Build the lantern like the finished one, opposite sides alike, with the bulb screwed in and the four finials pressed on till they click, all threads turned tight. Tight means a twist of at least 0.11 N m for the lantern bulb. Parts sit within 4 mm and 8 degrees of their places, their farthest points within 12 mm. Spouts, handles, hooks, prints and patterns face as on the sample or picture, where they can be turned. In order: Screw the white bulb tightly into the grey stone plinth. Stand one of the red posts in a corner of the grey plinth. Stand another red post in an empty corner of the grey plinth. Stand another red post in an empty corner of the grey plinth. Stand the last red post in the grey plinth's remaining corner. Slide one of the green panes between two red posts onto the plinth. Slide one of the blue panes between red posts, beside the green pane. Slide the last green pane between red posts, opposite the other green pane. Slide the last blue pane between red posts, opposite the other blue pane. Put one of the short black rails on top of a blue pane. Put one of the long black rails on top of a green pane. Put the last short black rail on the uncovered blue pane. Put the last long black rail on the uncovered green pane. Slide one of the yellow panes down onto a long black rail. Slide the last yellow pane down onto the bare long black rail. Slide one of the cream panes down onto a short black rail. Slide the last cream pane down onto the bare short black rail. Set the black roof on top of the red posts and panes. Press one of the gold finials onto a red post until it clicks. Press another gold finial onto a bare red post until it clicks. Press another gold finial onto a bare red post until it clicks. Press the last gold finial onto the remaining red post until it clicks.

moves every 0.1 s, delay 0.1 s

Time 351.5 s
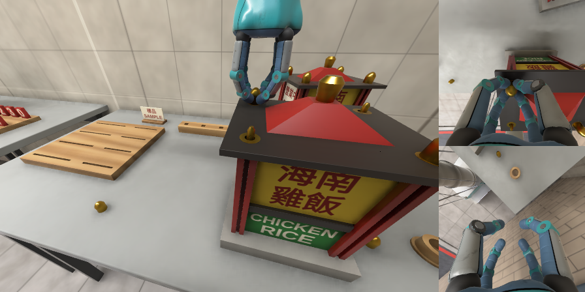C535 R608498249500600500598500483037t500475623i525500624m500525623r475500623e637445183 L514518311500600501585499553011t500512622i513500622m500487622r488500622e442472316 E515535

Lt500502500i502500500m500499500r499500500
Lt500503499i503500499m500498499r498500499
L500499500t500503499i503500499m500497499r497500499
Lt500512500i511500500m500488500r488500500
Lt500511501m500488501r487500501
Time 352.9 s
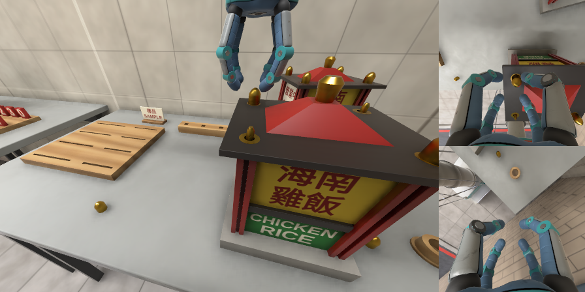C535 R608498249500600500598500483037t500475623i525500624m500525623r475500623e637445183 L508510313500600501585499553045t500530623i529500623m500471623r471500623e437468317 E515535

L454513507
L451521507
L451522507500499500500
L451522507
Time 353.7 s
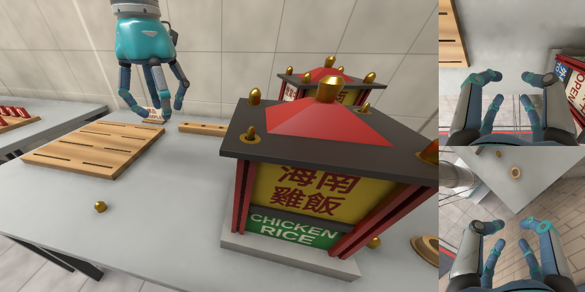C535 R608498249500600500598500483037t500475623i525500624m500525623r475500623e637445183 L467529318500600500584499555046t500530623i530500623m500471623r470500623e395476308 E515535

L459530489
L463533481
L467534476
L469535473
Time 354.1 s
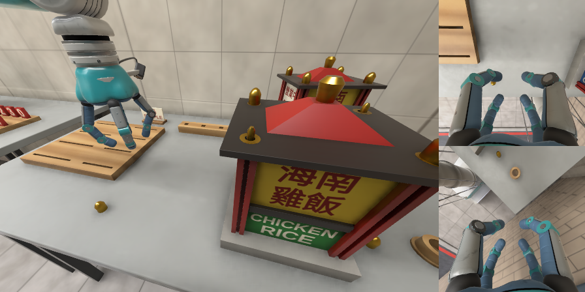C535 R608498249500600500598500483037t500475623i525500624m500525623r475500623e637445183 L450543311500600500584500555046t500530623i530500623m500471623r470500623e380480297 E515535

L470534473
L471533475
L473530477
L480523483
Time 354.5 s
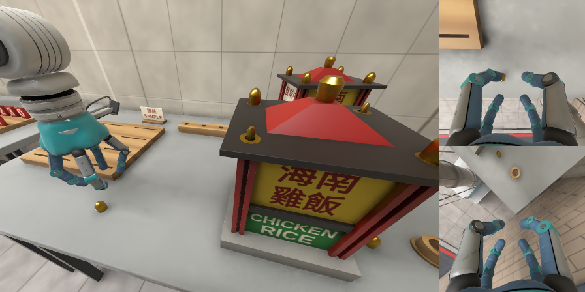C535 R608498249500600500598500483037t500475623i525500624m500525623r475500623e637445183 L437558301500600500584500555046t500530623i530500623m500471623r470500623e370482287 E515535

L488515489
L494507495
hold
hold
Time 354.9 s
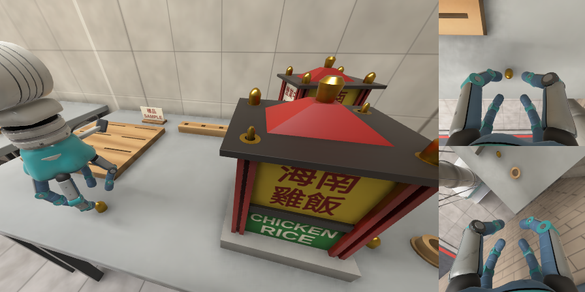C535 R608498249500600500598500483037t500475623i525500624m500525623r475500623e637445183 L434562298500600500584500554046t500530623i530500623m500471623r470500623e368483284 E515535

hold
L499505501500499499500
L498512502t500496500i496500500m500505500r504500500
L497517502i495500500e502506501
L497520501t500495500m500505500r504500500
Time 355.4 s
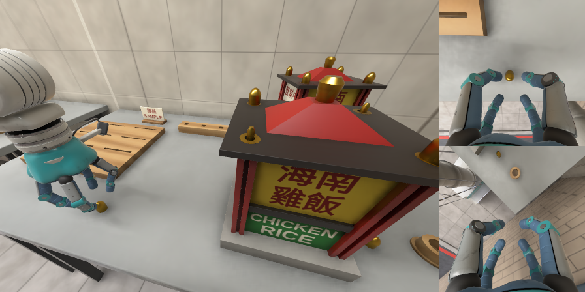C535 R608498249500600500598500483037t500475623i525500624m500525623r475500623e637445183 L434565298500600500583499555044t500529623i529500623m500471623r471500623e368484284 E515535

L499518501t500496500i495500500m500504500r504500500
L500515500t500496499i495500498m500506498r505500498
L500507500500500500500t500489495i483500493m500518492r517500493
Lt500498499i496500499m500504498r503500499
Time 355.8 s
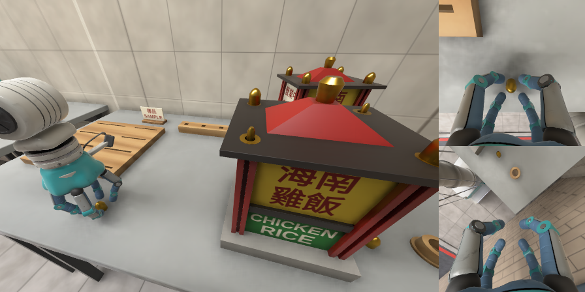C535 R608498249500600500598500483037t500475623i525500624m500525623r475500623e637445183 L433574299500600500583500555031t500523622i522500622m500479622r477500622e369489284 E515535

Lt500493498i490500497m500510496r509500497
Lt500489495i485500492m500515492r515500492
L500499500t500479487i472500480m500527481r528500481
Lt500480487m500526481r527500481
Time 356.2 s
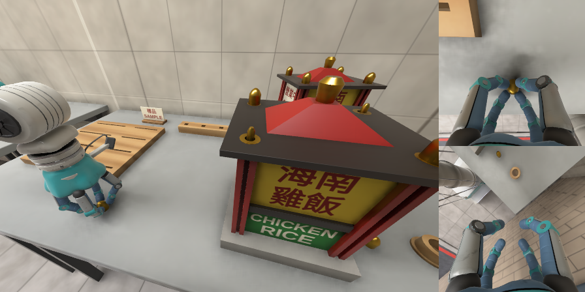C535 R608498249500600500598500483037t500475623i525500624m500525623r475500623e637445183 L433574299500600500584500555014t500516620i512500619m500489618r486500619e369489284 E515535

Lt500481488i476500482m500524482r526500482
Li477500483m500523483
hold
hold
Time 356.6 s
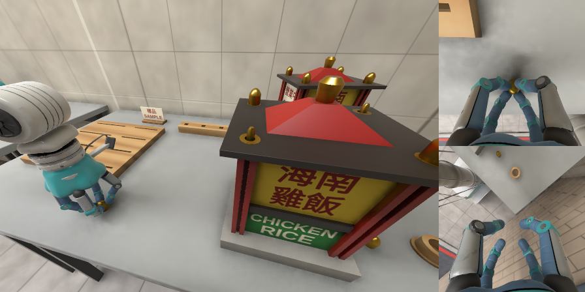C535 R608498249500600500598500483037t500475623i525500624m500525623r475500623e637445183 L433574299500600500584500555012t500515620i511500618m500490618r487500619e369489284 E515535

L500491499
L502481499
L510468498
L520459496
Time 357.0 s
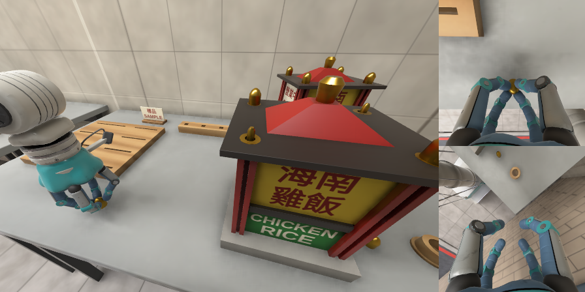C535 R608498249500600500598500483037t500475623i525500624m500525623r475500623e637445183 L435566298500600500583499555012t500515620i511500618m500490618r487500619e369485285 E515535

L527455494500501501500
L531454493
L533455492
L535458492
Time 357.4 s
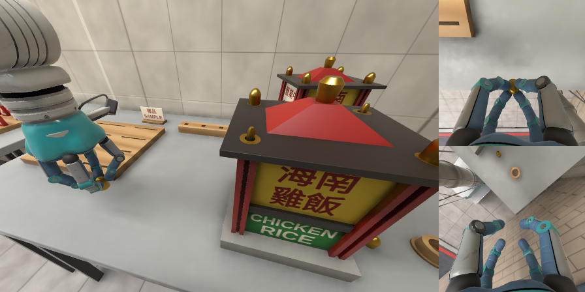C535 R608498249500600500598500483037t500475623i525500624m500525623r475500623e637445183 L448547296500600500584500555011t500515620i511500618m500490618r487500619e376483294 E515535

L538461492e540495532
L541463491500501500500
L543465491
L545467491t500481487i477501484m500522484r525501481
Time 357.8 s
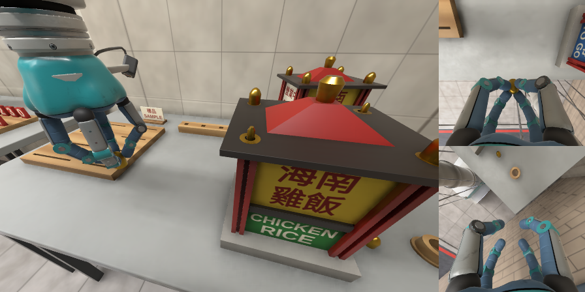C535 R608498249500600500598500483037t500475623i525500624m500525623r475500623e637445183 L466531292500600501584499554011t500515620i511500618m500490618r487500619e395481308 E515535

L546468491
L546469490
L547470490500501501500t500483489i480501486m499520486r523501484
L547471490t500487493i485501491m499515491r518501489e556479509
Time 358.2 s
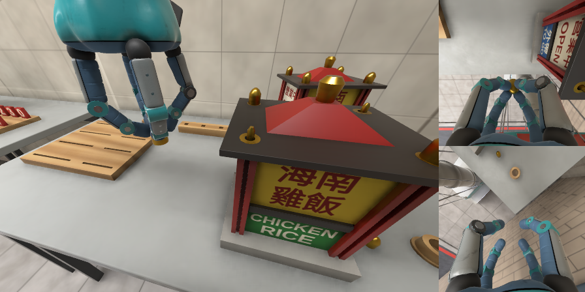C535 R608498249500600500598500483037t500475623i525500624m500525623r475500623e637445183 L486518288500600500584500554011t500515620i511500619m500490618r487500619e421475316 E515535

L545473490t500491496i491502495m499510495r513502493e551470503
L542476491t500495498i497502498m499504498r507502496e544469499
L532482493t500499499i503502501m499498501r501502499
L521488495t499500500i506502503m499495502r499502501
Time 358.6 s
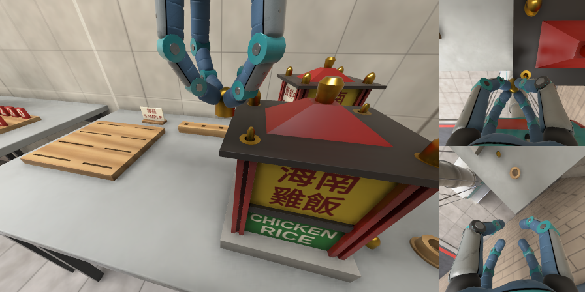C535 R608498249500600500598500483037t500475623i525500624m500525623r475500623e637445183 L503509285500600500585500553012t500516620i511500619m500490619r487500619e437466317 E515535

L510494498t500499500i500500501m500499501r500502501
L503498499i498500500m500501500r500500501
Lt500503503i502500502m500497503r496500503
Lt500501503i501500503m500499503r498500503
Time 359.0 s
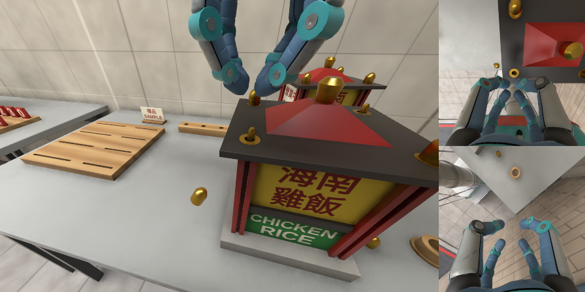C535 R608498249500600500598500483037t500475623i525500624m500525623r475500623e637445183 L507507284500600500585500553014t500515621i513500621m500488620r486500620e443464316 E515535

Lt500500503i500500503r499500503
Lt500497501i497500501m500503501r502500501
Lt500495500i495500500m500504500r504500500
Lt500494500i494500500m500505500r505500500
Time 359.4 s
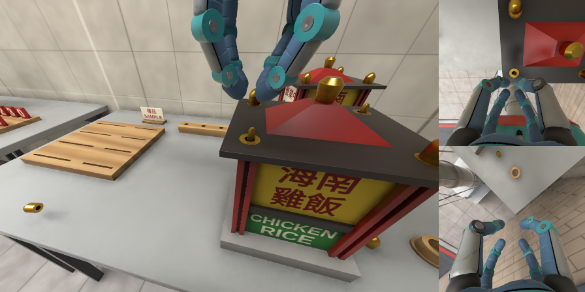C535 R608498249500600500598500483037t500475623i525500624m500525623r475500623e637445183 L507507284500600500585500553012t500514623i512500623m500488623r486500623e443464316 E515535

Lt500494500i494500500m500505500r505500500
Lt500495500i494500500m500505500r505500500
Lt500494500i494500500m500505500r505500500
Lt500494500m500506500r505500500
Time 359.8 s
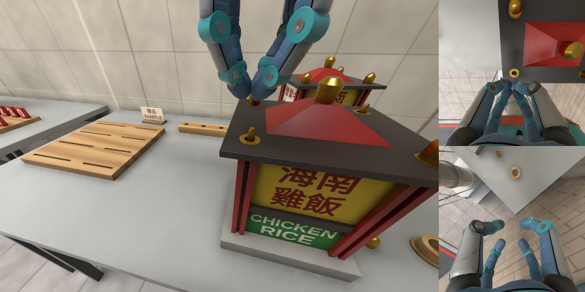C535 R608498249500600500598500483037t500475623i525500624m500525623r475500623e637445183 L507507284500600500585500553003t500508624i508500625m500492624r491500624e443464316 E515535

Lt500495499r506500499
Lt500492496i488500494m500510495r509500496
Lt500493496i490500495m500508495r507500496
hold
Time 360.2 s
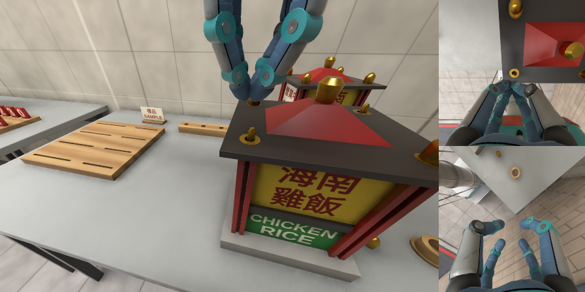C535 R608498249500600500598500483037t500475623i525500624m500525623r475500623e637445183 L507507284500600500585500553000t500506625i507500625m500493625r492500624e443464316 E515535

Lm500509495r507500496
Lt500493497i490500495m500509496
Li491500495m500508496
Lt500494497
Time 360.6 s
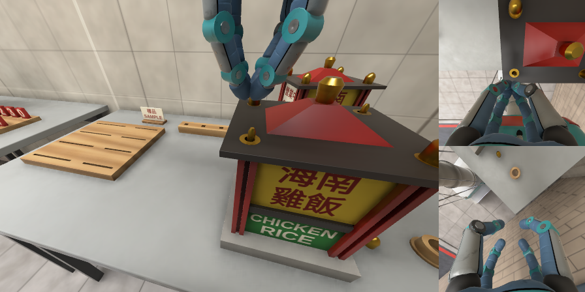C535 R608498249500600500598500483037t500475623i525500624m500525623r475500623e637445183 L507507284500600500585500553000t500506625i507500625m500493625r492500624e443464316 E515535

Lr507500497
hold
Lt500494496
Lr507500496
Li492500495 E502500
E518504
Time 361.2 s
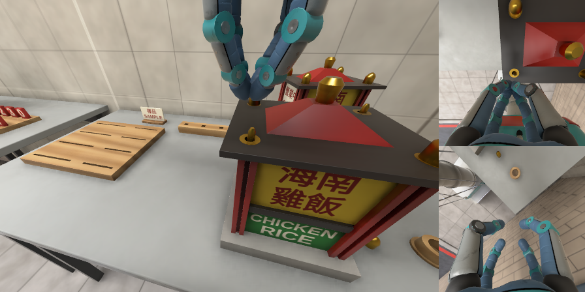C535 R608498249500600500598500483037t500475623i525500624m500525623r475500623e637445183 L507507284500600500585500553000t500506624i507500625m500493625r492500624e443464316 E515535

Lt500495497 E547512
Lm500507496 E581520
Li492500496 E607527
Lr506500497 E617529
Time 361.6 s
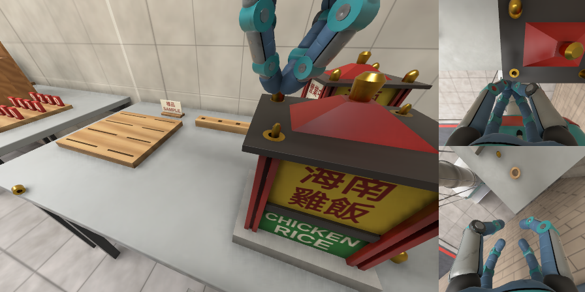C538 R610497226500600500592500462037t500475623i525500624m500525623r475500623e624444155 L519506281500600500594500534000t500506624i507500624m500494624r492500624e463462326 E527538

Lm500507496 E608527
Lt500495497 E582520
hold
hold
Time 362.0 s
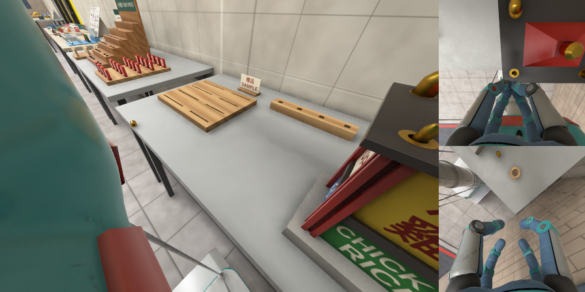C545 R599495180500600500568500426037t500475623i525500624m500525623r475500623e581442110 L539504269500600500600500491000t500506624i507500625m500493624r492500624e508460334 E552544

Li493500496
hold
hold
Lm500506496
hold
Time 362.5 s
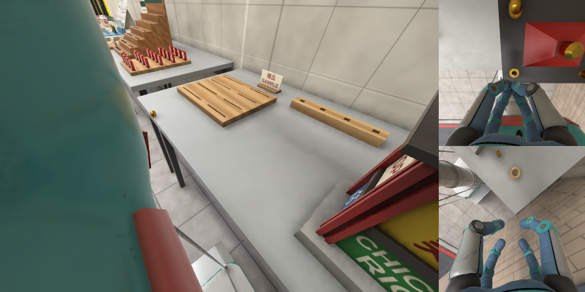C545 R596495176500600500564500423037t500475623i525500624m500525623r475500623e575441107 L541503268500600500599500486000t500506624i507500624m500493624r492500624e513460333 E555545

L498499502t500497497i494500496m500505496r505500497
L494499508500499500500t500504499i503500499m500497499r497500499
L487499518500497500500t500514500i514500500m500487500r487500500
L480499530500495500500t500518500i518500500m500482500r483500500
L474499539500495500500r486500500
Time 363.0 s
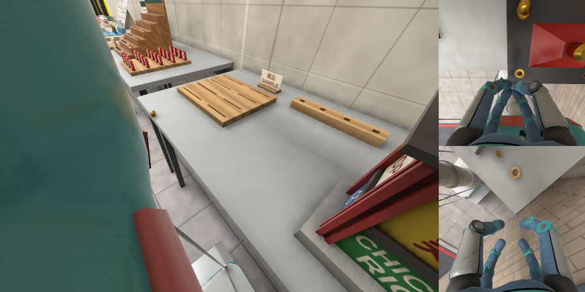C545 R596495176500600500564500423037t500475623i525500624m500525623r475500623e575441107 L537504273500600500599500489014t500515623i513500623m500487623r487500623e506460340 E555545

L471499544500494500500t500507500i509500500m500491500r492500500
L470500545500494500500i503500500
L472500543500494500500m500499500r499500500
L475499537500495500500t500499500
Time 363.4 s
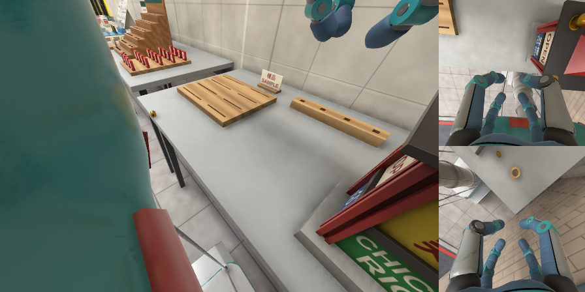C545 R596495176500600500564500423037t500475623i525500624m500525623r475500623e575441107 L525504292500600500600500498036t500525623i525500624m500476623r476500623e484461354 E555545

L481499527500496501500i499500500m500501500
L489499516
L496499507501499500500
Lt500499500r501500500
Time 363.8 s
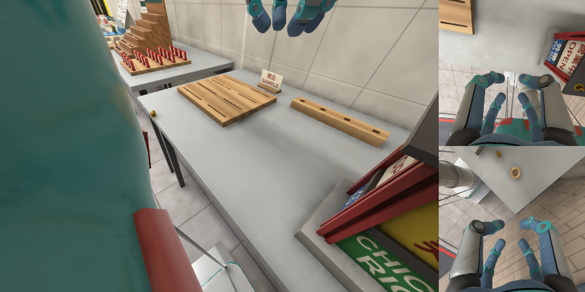C545 R596495176500600500564500423037t500475623i525500624m500525623r475500623e575441107 L518504303500600500600500503034t500524623i524500624m500476623r476500623e472461358 E555545

hold
hold
Lt500501501i501500500m500499501r498500501
Lt500511503i512500503m500489503r485500504
Lt500528504i535500503m500472504r461500503
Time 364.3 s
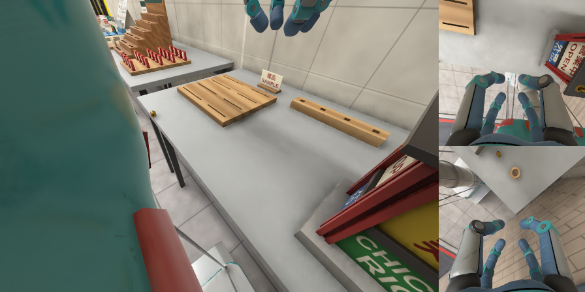C545 R596495176500600500564500423037t500475623i525500624m500525623r475500623e575441107 L518504303500600500600500503038t500526624i526500624m500474624r473500624e473461358 E555545

Lt500541501i556500494m500459501r442500492
Lt500538497i561500482m500461497r448500487
hold
Lr485500491
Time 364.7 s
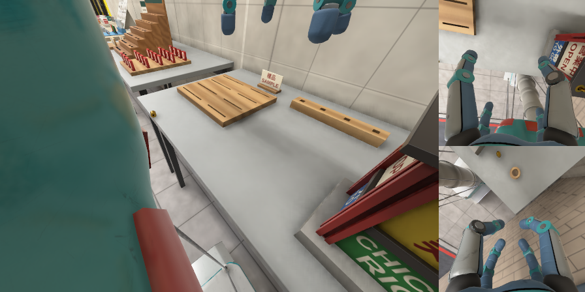C545 R596495176500600500564500423037t500475623i525500624m500525623r475500623e575441107 L518504303500600500600500503124t500569625i588500615m500432625r415500617e473461358 E555545

Lr489500492
Lr491500493
L497500502t500493500m500506500
L493503507t500488500m500511500
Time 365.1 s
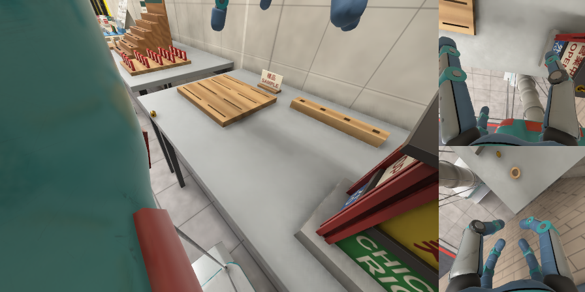C545 R596495176500600500564500423037t500475623i525500624m500525623r475500623e575441107 L518504303500600500600500503126t500571624i596500609m500429624r404500609e472461358 E555545

L487509515500499500500m500511500
L480516525500496500500t500491499m500510499
L475521532499494500500t500494499m500510499
L472523536499494500500t500495500m500511500
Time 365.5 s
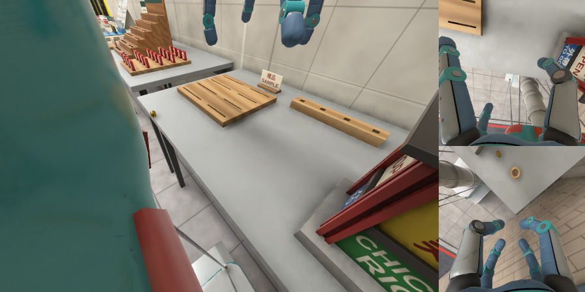C545 R596495176500600500564500423037t500475623i525500624m500525623r475500623e575441107 L510511313500600500600500508100t500557623i596500609m500444623r404500609e455463360 E555545

L470524537500494500500t500495500m500512500
L469525536500494500500t500493500m500512500
L469526535500494500500t500492500m500512500
L468526534500495500500t500492500m500512500
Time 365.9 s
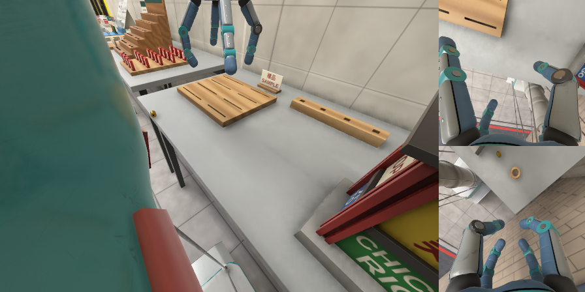C545 R596495176500600500564500423037t500475623i525500624m500525623r475500623e575441107 L497522330500600499599500517079t500550623i596500609m500457623r404500609e431459356 E555545

L466526533500495499500t500492500m500512500
L464526531500494499500t500493500m500512500
L462526528500494500500t500491500m500511500
L461526527500494500500t500488500m500505500
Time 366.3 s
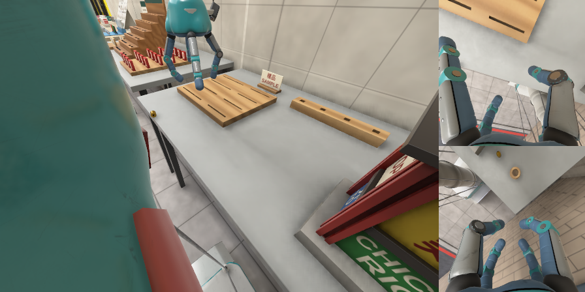C545 R596495176500600500564500423037t500475623i525500624m500525623r475500623e576441107 L481534343500600499597500525057t500541623i596500609m500470623r404500609e416450348 E555545

L460526525500494500500t500488500m500505500
L458526523501494500500t500488500
L457525521501494500500t500495498i499500501m500511497r501500500
L457525520500494500500t500498500i500500499m500501500r500500499
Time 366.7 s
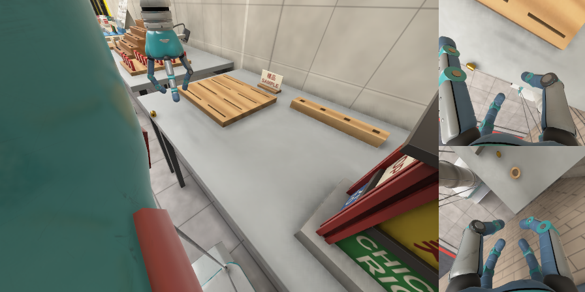C545 R596495176500600500564500423037t500475623i525500624m500525623r475500623e575441107 L463546354500600500594500533037t500527623i596500609m500476623r404500609e411443343 E555545

L457525519500493500500t500498500r500500499
L459525518500493500500i501500499r499500499
L464522516500495500500r500500501
L474516512
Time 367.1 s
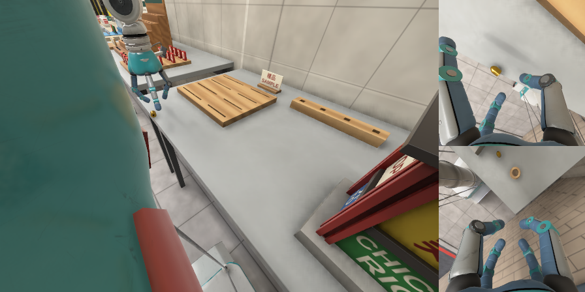C545 R596495176500600500564500423037t500475623i525500624m500525623r475500623e575441107 L445557361500600499591500541036t500525623i597500608m500476623r404500608e410443342 E555545

L484509507501499500500r500500501
L493504503
hold
Lr499500499
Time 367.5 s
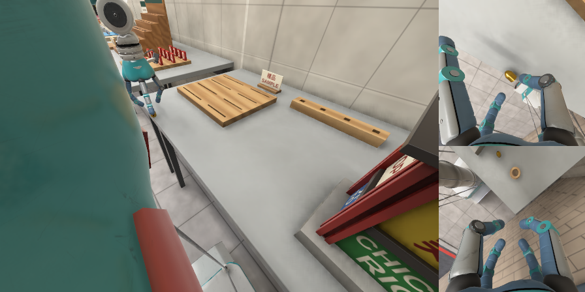C545 R596495176500600500564500423037t500475623i525500624m500525623r475500623e575441107 L441560363500600500591500542036t500525623i597500608m500475623r405500610e409444343 E555545

hold
L500500499
L499505500500499500500
L498511500
L498514501499499500500
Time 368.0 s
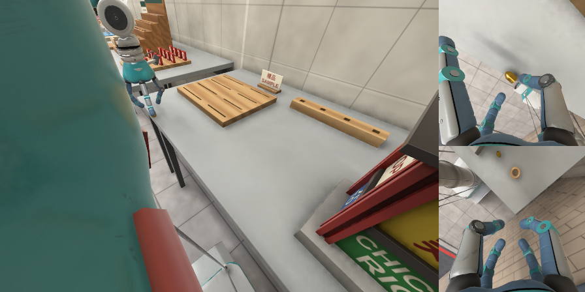C545 R596495176500600500564500423037t500475623i525500624m500525623r475500623e575441107 L440562363500600500590500543036t500525623i597500608m500475623r405500610e410445343 E555545

L499514501
L499513500500499500500
L499511500
L499510500
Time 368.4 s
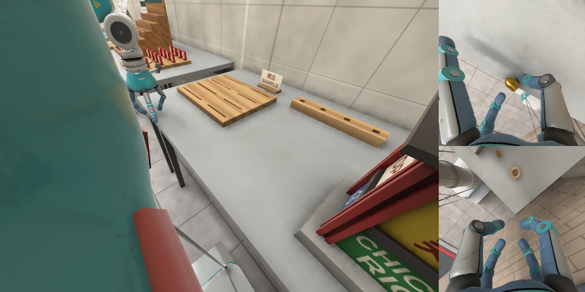C545 R596495176500600500564500423037t500475623i525500624m500525623r475500623e575441107 L440569364500600500590500544036t500525623i597500608m500475623r405500610e410452346 E555545

L500508499
hold
L500500500
Lt500498500m500503500
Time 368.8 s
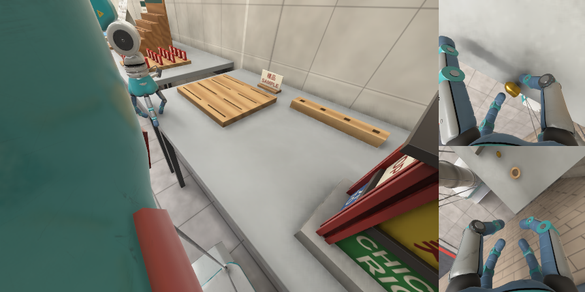C545 R596495176500600500564500423037t500475623i525500624m500525623r475500623e575442107 L440571364500600500590500544036t500525623i597500608m500475623r405500610e410454346 E555545

Lt500495500m500505500
Lm500505500
Lt500495500m500506500
Lt500495500m500506500
Lt500495500m500506500
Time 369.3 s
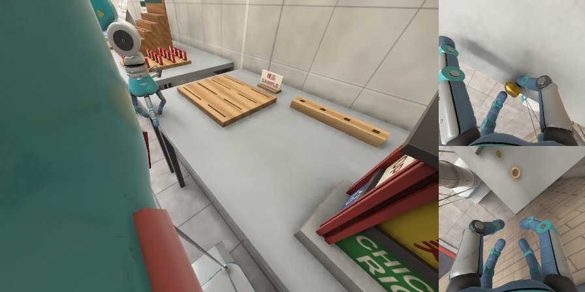C545 R596495176500600500564500423037t500475623i525500624m500525623r475500623e575441107 L440571364500600500590500544025t500519623i597500608m500481623r405500610e410454346 E555545

Lt500495500m500506500
Lt500495500m500506499
Lt500495500m500506499
Lt500497498i499500501m500507497r499500499
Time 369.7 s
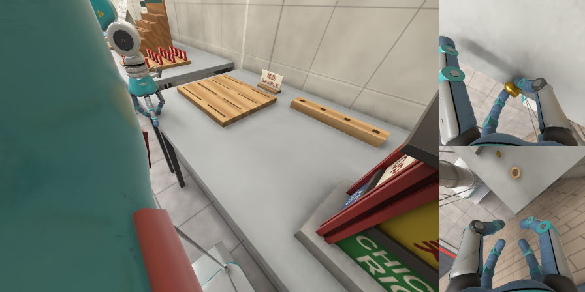C545 R596495176500600500564500423037t500475623i525500624m500525623r475500623e575441107 L440571364500600500590500544015t500514624i597500608m500486624r405500610e410454346 E555545

Lt500493495i495500504m500513493r501500501
Lt500489493m500518489r504500503
Li495500504m500517490r506500505
Li495500504r506500505
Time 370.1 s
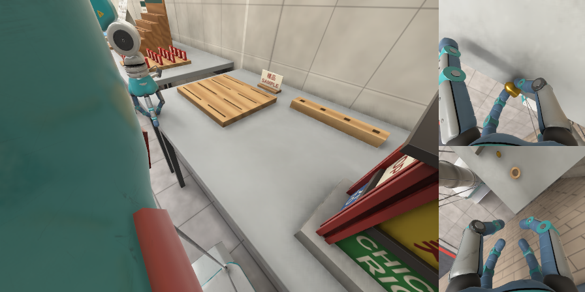C545 R596495176500600500564500423037t500475623i525500624m500525623r475500623e575441107 L440571364500600500590500544013t500514622i593500611m500488623r408500612e410454346 E555545

Li495500504r505500504
Li494500504r504500503
Li494500504r503500502
Li494500504
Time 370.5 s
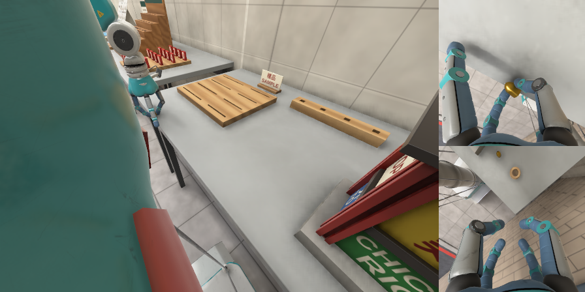C545 R596495176500600500564500423037t500475623i525500624m500525623r475500623e575441107 L440571364500600500590500544012t500514622i587500616m500488623r413500616e410454346 E555545

L501496501i494500503
L502492502i494500503r502500501
L503490503
L505490504i495500502r503500501
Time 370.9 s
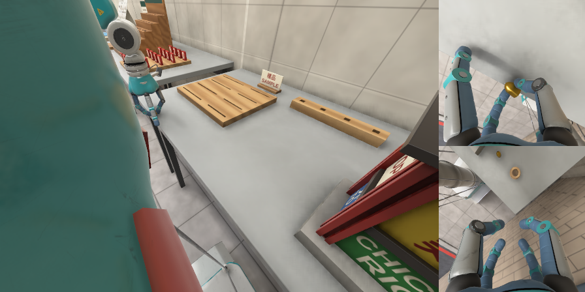C545 R596495176500600500564500423037t500475623i525500624m500525623r475500623e575441107 L441569364500600500590500544012t500514622i580500620m500488623r416500618e410452346 E555545

L510488507i496500502r503500502
L515486511r504500502
L515486511
L512489508
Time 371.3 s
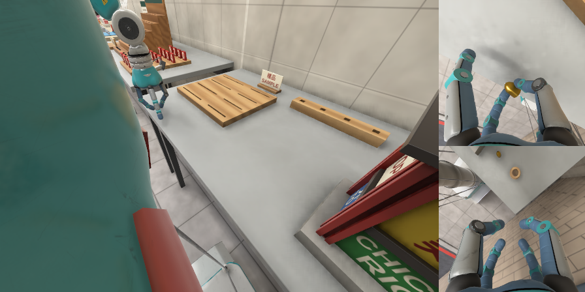C545 R596495176500600500564500423037t500475623i525500624m500525623r475500623e575441107 L446564368500600500590500544012t500514622i576500622m500488623r420500620e411451346 E555545

L507493505r502500501
hold
hold
hold
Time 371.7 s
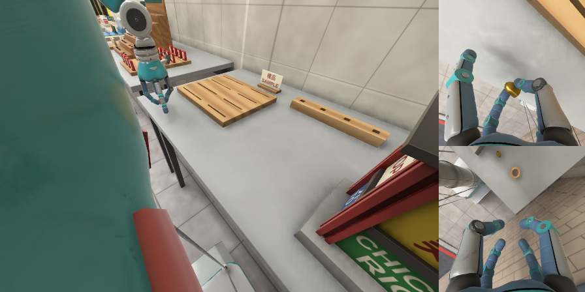C545 R596495176500600500564500423037t500475623i525500624m500525623r475500623e575441107 L448562369500600500590500544012t500514622i575500622m500488623r422500621e411451346 E555545

hold
hold
hold
L499499500
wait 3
E488499
E463495
E430489
E397484
